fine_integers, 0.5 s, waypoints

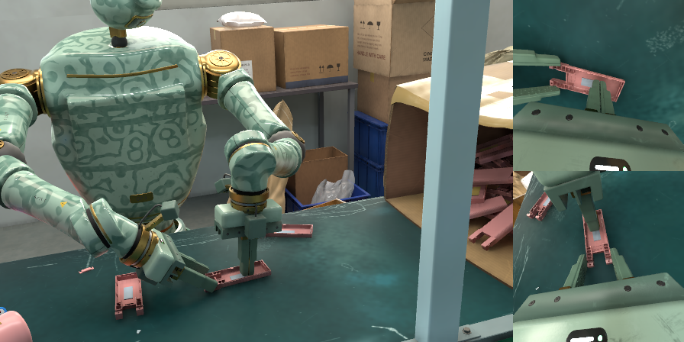R 641 77 18, -7 77 -64, 100 9 0, 43. L 635 156 16, 1 -9 -100, -9 99 -9, 0. Camera 1409 -29 481, -91 25 -33, 28 96 -5
64137,7737,1824,-16107,-17625,-7554,4315,63478,15598,1647,-1456,31249,-1481,0

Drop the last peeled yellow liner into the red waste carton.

64194,7742,1750,-16139,-17622,-7539,3313,63499,15362,5185,-1483,31307,-224,0
